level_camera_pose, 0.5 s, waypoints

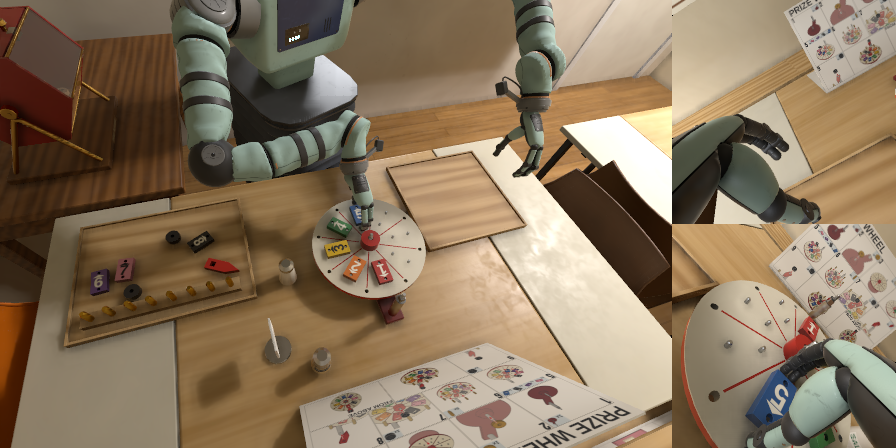R 101 636 455, -1 100 0, 29 0 -96, 65, tips 12 0 105, 17 77 105, 3 77 105. L 436 514 530, -27 96 -13, -41 1 91, 58, tips 13 -4 105, 18 -75 105, 4 -75 105. Base. Camera 706, 5 83 55, 100 -7 0
R525659364499600500529500404065t500500500i500500500m500500500 L609628383473596487459501591058t500500500i500500500m500500500 B500500500

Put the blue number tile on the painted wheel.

R524654363499600500530500404067i500501500m500504500 L609628382474596487459501591058 B500499500
